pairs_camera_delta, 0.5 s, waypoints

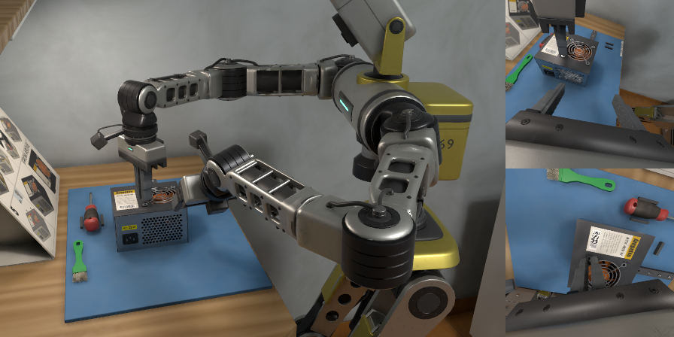R -228 53 1107, -2 92 40, -68 -30 67, 7. L -101 63 1024, -32 30 90, 92 -13 37, 88. Base. Camera 612, 2 -92 -40

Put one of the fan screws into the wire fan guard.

R: position x=+0 y=+7 z=+3 grip=-7 | L: position x=+0 y=+0 z=+0 | base forward=+0 left=+0 turn_left=+0.0
